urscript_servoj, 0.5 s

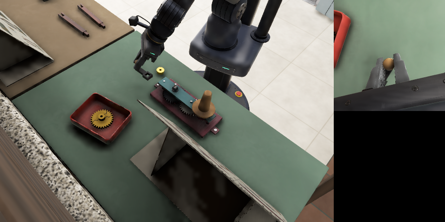R joints 14 22 104 -31 36 -114, 473 -170 82, 28 -38 -88, -84 -55 -3, 18. Torso joints 417. Base. Camera 1043 220 761, -53 -24 -81, -48 87 6
servoj([0.2375, 0.3832, 1.8229, -0.5486, 0.6212, -1.9832])
rq_move(213)
set_torso([0.417])
set_base([0.000, 0.000, 0.0000])

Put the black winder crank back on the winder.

servoj([-0.0464, 0.3014, 1.8012, -0.5959, 0.8630, -1.7327])
rq_move(254)
